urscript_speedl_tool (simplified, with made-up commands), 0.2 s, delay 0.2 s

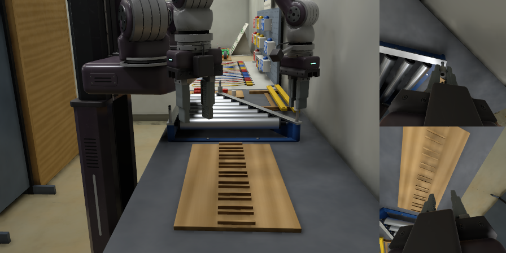R 7 178 695, 0 100 0, -89 0 -45, 40. L 276 222 945, 1 100 0, 43 0 -90, 16. Base. Camera 325, -1 28 96, 100 3 0

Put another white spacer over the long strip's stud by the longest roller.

right: speedl(in_tool([0.000, 0.000, 0.000, 0.00, 0.00, 0.00]), a=5)
right: rq_move(146)
left: speedl(in_tool([0.005, 0.000, 0.060, 0.00, 0.00, 0.00]), a=5)
left: rq_move(254)
set_base([0.000, 0.000, 0.00])
